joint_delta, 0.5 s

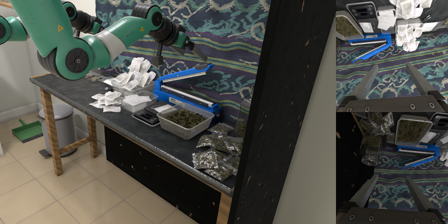R joints 0 13 100 0 -55 0, 535 -200 361, 84 0 -54, 0 100 0, 80. L joints 0 12 94 0 -49 0, 535 200 333, 84 0 -54, 0 100 0, 80. Torso joints 555. Base. Camera -176 -713 588, 68 58 -45, 66 -75 4

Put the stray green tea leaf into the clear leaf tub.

R500500500500500500500 L500500500500500499500 B501504483
